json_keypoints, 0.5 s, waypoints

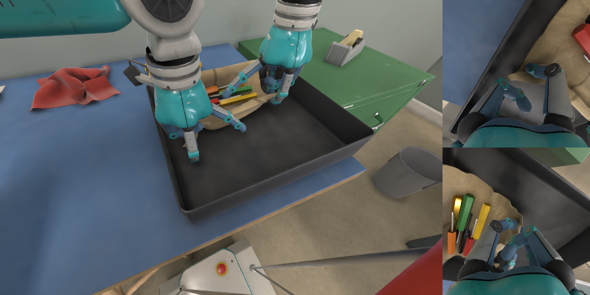R 369 -260 44, 0 0 -100, -94 34 0, 0, tips 0 -5 121, -17 0 79, 0 8 123, -98 0 107. L 347 -70 16, 1 0 -100, 98 -19 1, 43, tips 0 28 123, -17 0 79, 0 -28 123, -97 0 107. Base. Head -26 52. Camera 144 -33 254, 56 -27 -78, -44 -90 0
{"right": {"points": [369.1, -260.1, 164.1, 378.0, -263.3, 44.1, 359.1, -256.6, 44.2], "thumb": [0.0, -4.9, 121.3], "index": [-17.2, 0.0, 79.3], "middle": [0.0, 8.4, 123.2], "ring": [-97.6, 0.0, 106.7]}, "left": {"points": [346.7, -69.8, 136.4, 378.3, -75.8, 16.6, 316.6, -64.2, 16.2], "thumb": [0.0, 28.1, 122.9], "index": [-17.1, 0.0, 79.1], "middle": [0.0, -28.0, 122.9], "ring": [-96.9, 0.0, 107.3]}, "base": [0.0, 0.0, 0.000], "head": [-0.450, 0.901]}

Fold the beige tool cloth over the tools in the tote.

{"right": {"thumb": [0.0, -1.9, 119.4], "index": [-17.0, 0.0, 79.8], "middle": [0.0, 1.9, 120.1], "ring": [-98.0, 0.0, 106.4]}, "left": {"points": [350.2, -70.9, 135.0, 379.6, -76.5, 15.1, 321.4, -65.5, 15.0], "thumb": [0.0, 24.4, 123.2], "index": [-17.1, 0.0, 79.6], "middle": [0.0, -26.0, 124.0], "ring": [-98.0, 0.0, 106.1]}}
